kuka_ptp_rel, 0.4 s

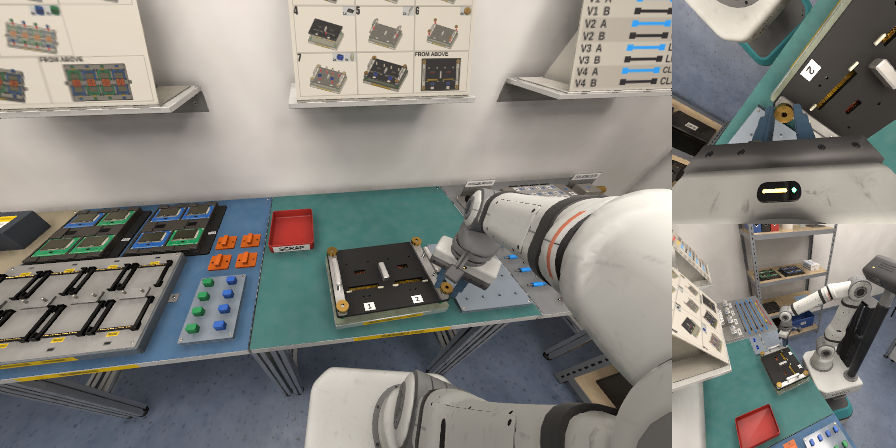R joints 19 -18 139 0 58 -164, 298 -84 92, 1 0 -100, 58 81 0, 26. Torso joints 312. Base. Camera 6 155 549, 73 4 -68, 6 -100 0

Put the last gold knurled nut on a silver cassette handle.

PTP_REL {A1 0.04, A2 0.54, A3 0.81, A4 0.00, A5 -1.34, A6 -0.04}
GRIP(0.4)
